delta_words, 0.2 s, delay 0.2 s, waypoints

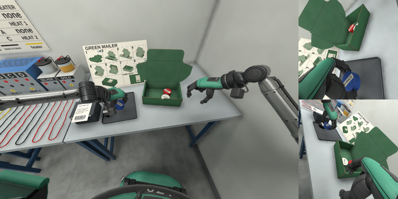R 224 364 330, -8 100 6, -76 -10 64, 50, tips 15 15 124, 24 80 125, 6 79 125, -10 40 67, -22 39 59. L -173 430 349, -20 96 18, -66 0 -75, 47, tips 15 -15 124, 24 -77 125, 6 -77 125, -10 -41 57, -22 -41 52. Base. Head 8 42. Camera 508, -1 75 66, 100 2 0

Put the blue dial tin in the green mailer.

R right 0 tipaway 0 open 1t500500500i500500500m500500499r500500500l501500499 L right 75 up 40 away 55 cw 15 close 14t500482497i499509499m500510498r500498499l500500500 B500500500 E499499
